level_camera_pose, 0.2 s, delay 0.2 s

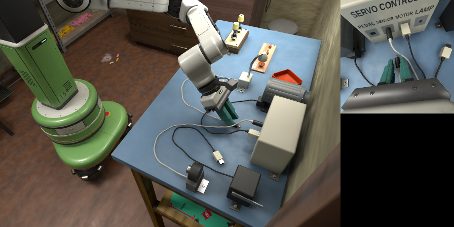R 160 592 470, 53 78 -33, -53 0 -85, 19. Base. Camera 621, -5 76 65, 100 6 0
R540648367553578467447500415019 B500500500

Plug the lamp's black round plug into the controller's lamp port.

R540650367553578467447500415019
